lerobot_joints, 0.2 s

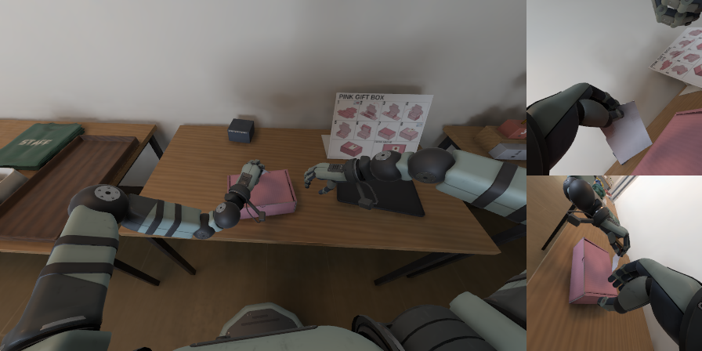R joints 144 70 35 124 28 -14 -87, 447 -204 1002, 12 18 -98, 56 80 21, 30, tips 12 18 105, 18 60 105, 3 61 105, -10 61 102. L joints 89 19 47 108 -63 52 -114, 551 -50 985, 71 -40 -58, -50 28 -82, 0, tips 13 -40 103, 18 -47 105, 3 -46 104, -10 -43 100. Torso joints 725. Base. Camera 131 -11 1455, 64 -7 -76, -11 -99 0
{"right_j1.pos": 143.6, "right_j2.pos": 70.3, "right_j3.pos": 35.2, "right_j4.pos": 123.8, "right_j5.pos": 28.1, "right_j6.pos": -13.9, "right_j7.pos": -86.9, "right_grip.pos": 37, "right_thumb_x.pos": 12.3, "right_thumb_y.pos": 17.9, "right_thumb_z.pos": 105.0, "right_index_x.pos": 17.8, "right_index_y.pos": 60.4, "right_index_z.pos": 105.0, "right_middle_x.pos": 3.1, "right_middle_y.pos": 60.7, "right_middle_z.pos": 105.4, "right_ring_x.pos": -10.5, "right_ring_y.pos": 61.3, "right_ring_z.pos": 101.9, "left_j1.pos": 89.1, "left_j2.pos": 19.4, "left_j3.pos": 47.0, "left_j4.pos": 108.0, "left_j5.pos": -62.6, "left_j6.pos": 52.1, "left_j7.pos": -114.2, "left_grip.pos": 0, "left_thumb_x.pos": 13.2, "left_thumb_y.pos": -39.8, "left_thumb_z.pos": 103.0, "left_index_x.pos": 17.7, "left_index_y.pos": -47.2, "left_index_z.pos": 105.1, "left_middle_x.pos": 2.9, "left_middle_y.pos": -45.7, "left_middle_z.pos": 103.9, "left_ring_x.pos": -10.3, "left_ring_y.pos": -42.9, "left_ring_z.pos": 100.3, "t1.pos": 725.3, "forward.pos": 0.0, "left.pos": 0.0, "turn_left.pos": 0.0}

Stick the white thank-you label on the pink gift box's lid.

{"right_j1.pos": 143.6, "right_j2.pos": 70.3, "right_j3.pos": 35.2, "right_j4.pos": 123.8, "right_j5.pos": 28.1, "right_j6.pos": -13.9, "right_j7.pos": -86.9, "right_grip.pos": 37, "right_thumb_x.pos": 12.2, "right_thumb_y.pos": 17.9, "right_thumb_z.pos": 105.0, "right_index_x.pos": 17.8, "right_index_y.pos": 60.4, "right_index_z.pos": 105.0, "right_middle_x.pos": 3.1, "right_middle_y.pos": 60.8, "right_middle_z.pos": 104.6, "right_ring_x.pos": -10.7, "right_ring_y.pos": 61.3, "right_ring_z.pos": 101.6, "left_j1.pos": 89.2, "left_j2.pos": 19.6, "left_j3.pos": 46.9, "left_j4.pos": 108.0, "left_j5.pos": -62.5, "left_j6.pos": 51.9, "left_j7.pos": -114.1, "left_grip.pos": 0, "left_thumb_x.pos": 12.9, "left_thumb_y.pos": -63.2, "left_thumb_z.pos": 89.7, "left_index_x.pos": 16.3, "left_index_y.pos": -26.0, "left_index_z.pos": 93.8, "left_middle_x.pos": 3.7, "left_middle_y.pos": -38.4, "left_middle_z.pos": 100.0, "left_ring_x.pos": -9.9, "left_ring_y.pos": -41.6, "left_ring_z.pos": 99.9, "t1.pos": 725.3, "forward.pos": 0.1, "left.pos": 0.0, "turn_left.pos": 0.0}
